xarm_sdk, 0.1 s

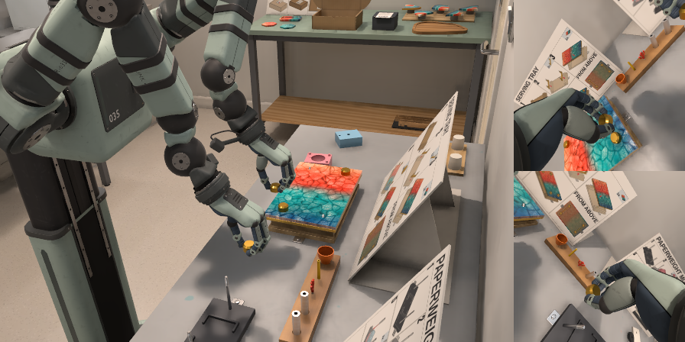R 430 -128 144, 0 -1 -100, 100 0 0, 16, tips 13 25 104, 17 54 105, 3 53 105, -10 48 102. L 412 78 142, -2 1 -100, -100 0 2, 16, tips 13 -24 104, 18 -53 105, 3 -53 105, -11 -47 102. Base. Camera 721 -779 700, -33 81 -49, 94 34 -7
right.set_servo_cartesian([429.6, -127.9, 144.5, -180.0, 0.3, 90.1])
right.set_gripper_position(173)
right.move_thumb(13.0, 24.6, 104.3)
right.move_index(17.2, 53.7, 105.1)
right.move_middle(3.0, 53.5, 105.1)
right.move_ring(-10.2, 47.7, 102.4)
left.set_servo_cartesian([411.9, 77.6, 141.8, 178.9, 0.3, -90.3])
left.set_gripper_position(172)
left.move_thumb(13.2, -24.1, 104.2)
left.move_index(17.9, -52.8, 104.9)
left.move_middle(2.5, -53.3, 105.5)
left.move_ring(-10.5, -46.9, 102.1)
base.move(0.0, 0.0, 0.0)

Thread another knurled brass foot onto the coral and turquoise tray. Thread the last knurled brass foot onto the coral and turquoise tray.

right.set_servo_cartesian([431.2, -124.7, 143.8, -179.6, 0.5, 90.1])
right.set_gripper_position(17)
right.move_thumb(13.6, 39.4, 99.5)
right.move_index(17.1, 45.6, 103.0)
right.move_middle(3.9, 47.2, 103.5)
right.move_ring(-10.2, 47.6, 102.4)
left.set_servo_cartesian([413.7, 81.0, 140.6, 178.8, 0.0, -90.3])
left.set_gripper_position(12)
left.move_thumb(13.5, -37.6, 100.1)
left.move_index(17.3, -44.8, 102.3)
left.move_middle(3.3, -47.0, 103.1)
left.move_ring(-10.5, -47.6, 102.1)
base.move(21.3, 47.1, 2.7)
